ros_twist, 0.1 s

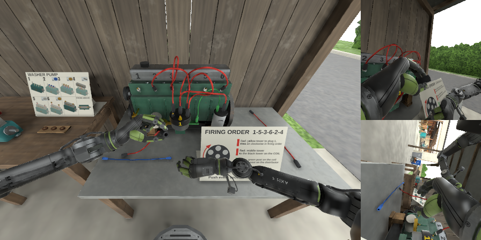R 381 -20 183, 68 59 -44, -56 80 21, 34, tips 15 22 124, 24 71 125, 6 71 125, -10 40 66, -21 39 60. L 376 60 384, -1 -93 -36, -69 26 -67, 14, tips 15 -31 124, 25 -59 126, 6 -61 125, -10 -43 56, -22 -42 51. Base. Head 0 41. Camera 105 0 677, 75 0 -66, 0 -100 0

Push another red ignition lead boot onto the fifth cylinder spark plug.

right_twist: {linear: {x: 0.031, y: 0.136, z: -0.137}, angular: {x: -0.35, y: 0.06, z: 0.11}}
right_gripper: {position: 0.034}
right_thumb: {thumb_x: 0.000, thumb_y: 0.000, thumb_z: 0.000}
right_index: {index_x: 0.000, index_y: 0.000, index_z: 0.000}
right_middle: {middle_x: 0.000, middle_y: 0.000, middle_z: 0.000}
right_ring: {ring_x: 0.000, ring_y: 0.000, ring_z: 0.000}
right_little: {little_x: 0.000, little_y: 0.000, little_z: 0.000}
left_twist: {linear: {x: -0.061, y: 0.023, z: 0.189}, angular: {x: -0.60, y: -0.26, z: -0.21}}
left_gripper: {position: 0.000}
left_thumb: {thumb_x: 0.000, thumb_y: 0.000, thumb_z: 0.000}
left_index: {index_x: 0.000, index_y: 0.000, index_z: 0.000}
left_middle: {middle_x: 0.000, middle_y: 0.000, middle_z: 0.000}
left_ring: {ring_x: 0.000, ring_y: 0.000, ring_z: 0.000}
left_little: {little_x: 0.000, little_y: 0.000, little_z: 0.000}
cmd_vel: {linear: {x: 0.000, y: 0.000}, angular: {z: 0.00}}
head: {pan: 0.00, tilt: 0.00}
